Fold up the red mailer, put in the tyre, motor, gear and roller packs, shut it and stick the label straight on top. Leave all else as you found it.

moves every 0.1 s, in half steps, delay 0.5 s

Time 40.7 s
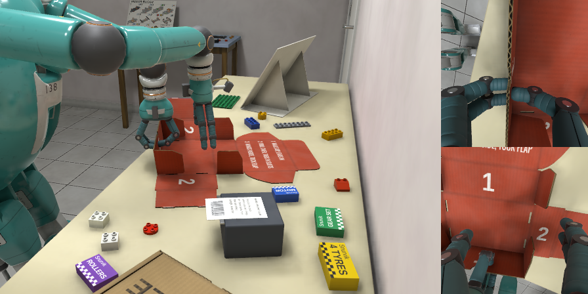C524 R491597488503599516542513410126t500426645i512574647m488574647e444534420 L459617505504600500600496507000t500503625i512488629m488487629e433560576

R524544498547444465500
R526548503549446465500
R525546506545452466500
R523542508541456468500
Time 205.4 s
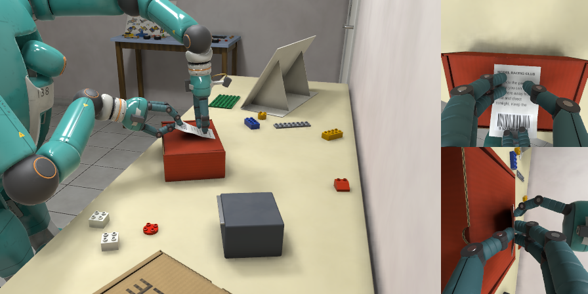C524 R469598504586534537533406510000t500493645i512506646m488504647e414590409 L490602510506600504516503401023t500521645i512481646m488480647e436523560

hold
Rt500511495i500492496m500491496 Lt500502501
R504494502t500504499i500497499m500497499
R508490501t500499500i500501500m500501500
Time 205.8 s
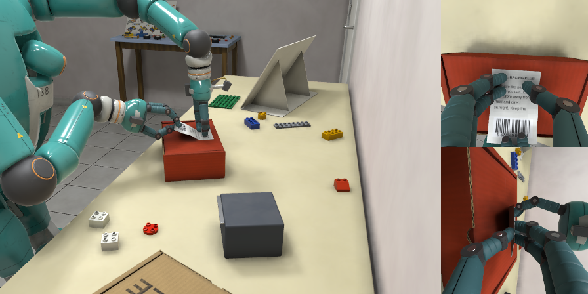C524 R469599504586534537533406510000t500493645i512506646m488504647e413591409 L489604510507600504516503401023t500520645i512481646m488480646e436524559

R508490501t500498500i500502500m500502500
R506490501t500496500i500503500m500503500
R504490502t500495500i500504500m500504500
R504492502t500486500i500512500m500514500 Lt500503501
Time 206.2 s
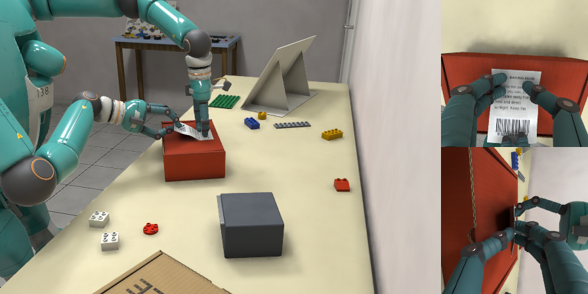C524 R469598504586534537533406510000t500493645i512507646m488505647e413591409 L489604510507600504516503401023t500520645i512481646m488480646e437524559

R504492502t500481500i500514501m500516500
Rt500481500
R502496500t500486499i500507500
R502496500t500492499
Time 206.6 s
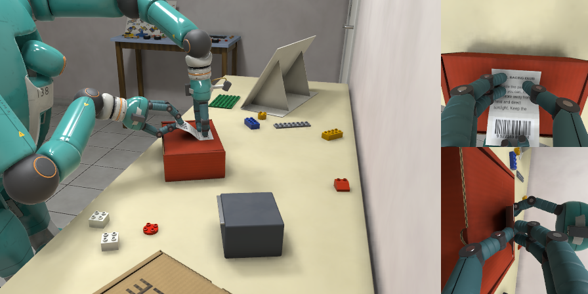C524 R470597504586535537533406510002t500489645i512509646m488507647e414590409 L489604510507600504516502401023t500520645i512481646m488480646e437524560

hold
R498500498t500500501 Lt500504501
R478500496t500502501e494504497 Lt500504502
R459500490t500504501e485508489
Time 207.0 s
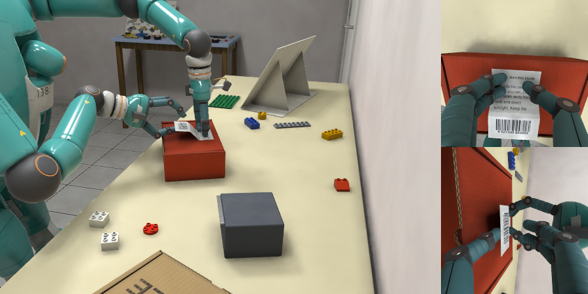C524 R471596504586535537533406510036t500469645i512522647m488522647e415590410 L489604510507600504516502401023t500520645i512481646m488480646e437524560

R457500476500494500500t500506500e481500466
R470500459498490498500t500507500e482484439 L500504500
R485500449498486498500t500506500e486466421 L496492500
R497498444498482498500 L490480497t500504501
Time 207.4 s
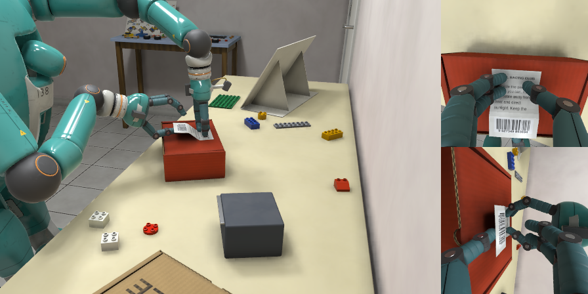C524 R469595504586534537533406510040t500466645i512523646m488523647e415590409 L489604510507600504516502401023t500521645i512481646m488480646e437524560

R500496442498482498500 L467478493t500501500
R500496442498482498500 L447488493t500498499
R500498442498482500500 L453506494t500497499
R501498446498482500500 L476520496
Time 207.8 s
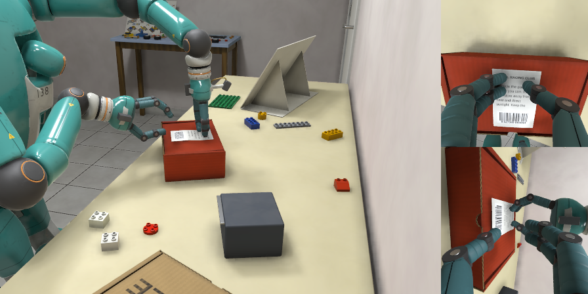C524 R462595496584534542532406513033t500473645i512523646m488523647e411587398 L489603510507600503516502401025t500523647i512481646m488480647e436523560

R501500466 L492526499
R501500488 L498522500
Le502500496
R500502502500500500500 L498506502
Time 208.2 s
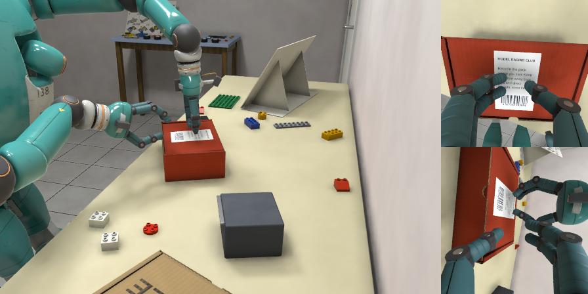C524 R462594484578534553528406519031t500475645i512523646m488523647e407573379 L481601508507600504516502401025t500523646i512481646m488480647e436519564

L496492500
R502500500 L488476499
L465474495
L445488493
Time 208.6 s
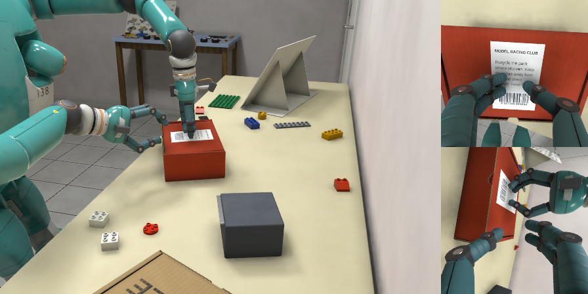C524 R462594480575534556528406520031t500475645i512523646m488523647e404568374 L480604508507600503516502401024t500521646i512481646m488480647e436520564

L455508494
L478520496
L492526499
L498522498
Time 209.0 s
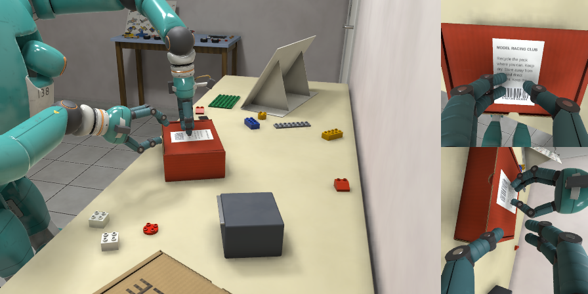C524 R462594480575534556528406520031t500475645i512523646m488523647e404568374 L476600508507600503516502401024t500521646i512481646m488480647e435517566

L500512500
hold
hold
R516498474496492502500t500496500i500504500m500505499e505450473 L501468510498500502500t500505500i500495500m500496500
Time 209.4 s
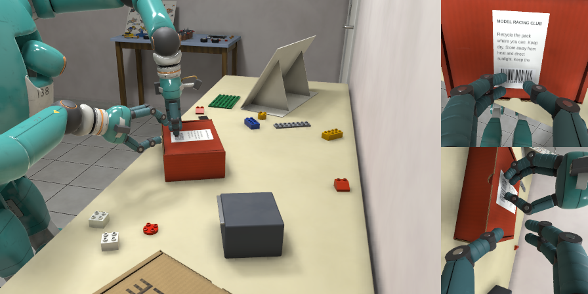C524 R462594480575534556528406520031t500475645i512523646m488523647e404568374 L470604507507600503515502401024t500521646i512481646m488480647e435517567

R529492447493486507500t500488500i500513500m500513499 L502432520496500500500t500516500i500487500m500486500
R536486436491484509500t500481500i500519500m500519500 L506416538490500497500t500522500i500479501m500479500
R534490436493484509500 L503426556484500498500t500519500i500480500m500480500
R536492438493484509500 L507432568480500498500m500487500
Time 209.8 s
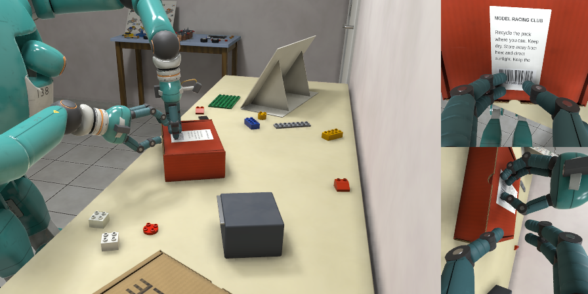C524 R462594480575534556528406520031t500475645i512523646m488523647e404568374 L470604507507600503515502401023t500520645i512481646m488480647e435518567

R536492438491482509500 L507434570480500498500
R536490438491482509500t500499500 L509436569480500498500m500498500e450478583
R533490443493484507500 L508440565480500498500
R521494464494492505500 L504462542488500497500
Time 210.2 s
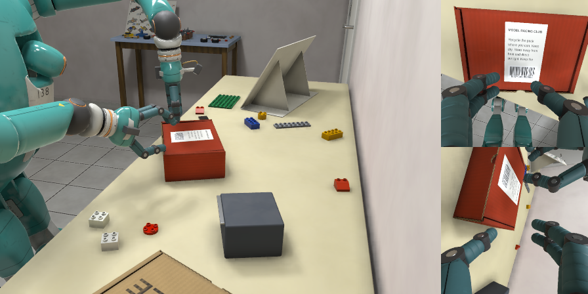C524 R469592466565542563530409530066t500458646i512540647m488540647e404547364 L471587516508599494516493401064t500541646i512461647m488460647e431510579

R507498487498498502500 L499490514
hold
hold
hold
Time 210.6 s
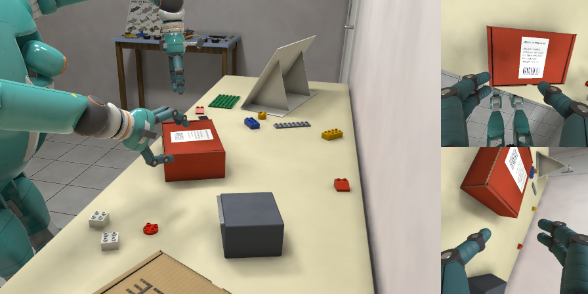C524 R476590455556549567531413538069t500456645i512542646m488542647e403528362 L472575529510598481515479403070t500544646i512457646m488457647e421505598

hold
hold
hold
hold
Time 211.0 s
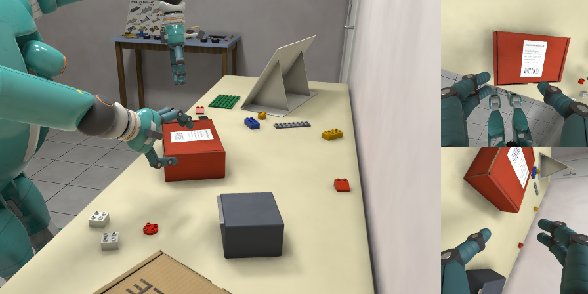C524 R477590453555550567532413539069t500456645i512542646m488542647e404526362 L472573530511597479515478404070t500544646i512457646m488457647e419505600

hold
hold
hold
hold
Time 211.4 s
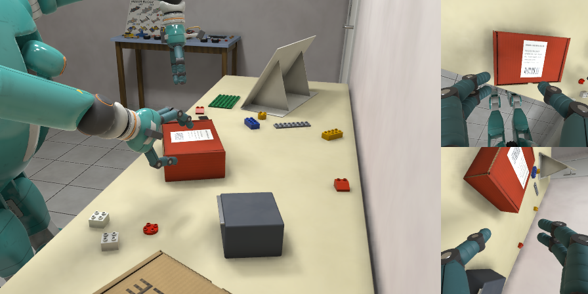C524 R476590453555550567532413539069t500456645i512542646m488542647e404526362 L472574530511597479515478404070t500544646i512457646m488457647e419505599

hold
hold
hold
hold
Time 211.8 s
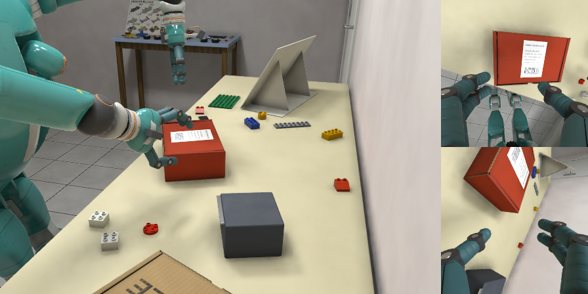C524 R476590453555550567532413539069t500456645i512542646m488542647e404526362 L472574530511597479515478404070t500544646i512457646m488457647e419505599

done
